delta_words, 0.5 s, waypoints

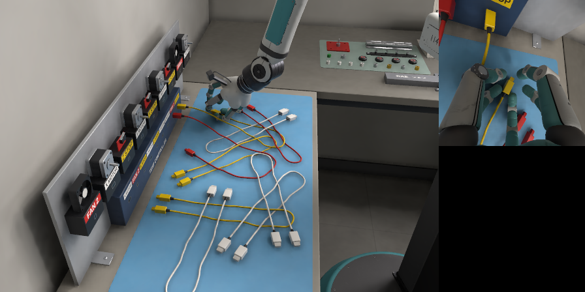R -16 661 1114, -55 72 41, 75 21 63, 40, tips 0 -28 146, 26 -8 147, 17 23 146, -15 22 146, -26 -9 146. Camera 688, -1 59 81, 100 1 0

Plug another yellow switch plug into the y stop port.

R right 2 down 7 near 1 tipaway 0 close 20t500512500i488504500m493490500r503495500l505502501
